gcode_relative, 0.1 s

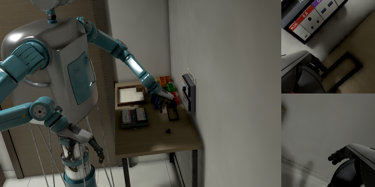R 276 -391 236, 0 0 -100, 100 0 0, 96, tips 15 -12 123, 21 106 124, 4 106 125. L 459 324 27, 0 0 -100, -97 -26 0, 41, tips 15 -9 124, 15 -85 125, 6 -43 74. Base. Camera 683 -1116 841, -23 87 -43, 97 21 -8

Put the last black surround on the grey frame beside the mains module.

T2 G91 G1 X2.6 Y1.2 Z-0.1 A0.0 B0.0 C0.0 S44.0
